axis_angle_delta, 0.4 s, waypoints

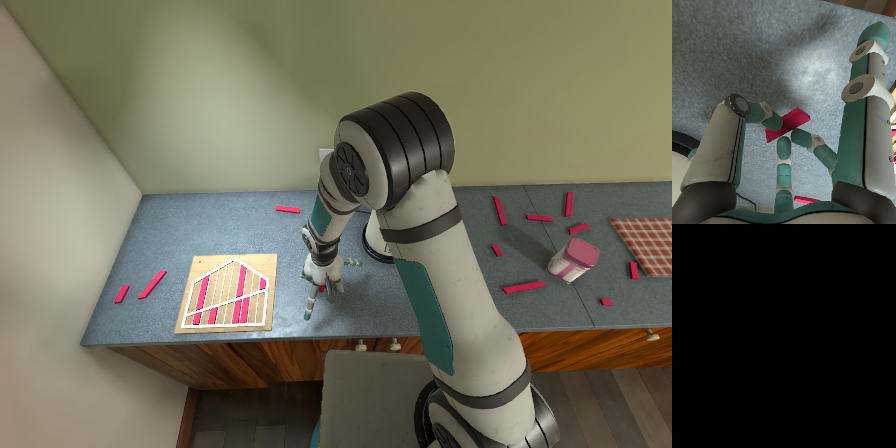R 414 245 60, 0 -1 -100, 63 78 0, 17, tips 0 -17 133, 106 -34 135, 9 13 133, -10 14 132, -110 -36 132. Base. Camera 15 193 905, 59 3 -81, 6 -100 0

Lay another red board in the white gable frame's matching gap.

position: 0.5 12.0 -0.1; rotation: 0.02 0.00 1.00 27.6; gripper: 1.5; thumb: 0.0 0.1 -0.1; index: 0.3 -0.1 -0.3; middle: 0.0 -0.2 -0.1; ring: 0.0 -0.1 0.0; little: 0.0 0.0 0.0
base: 0.0 0.0 0.0
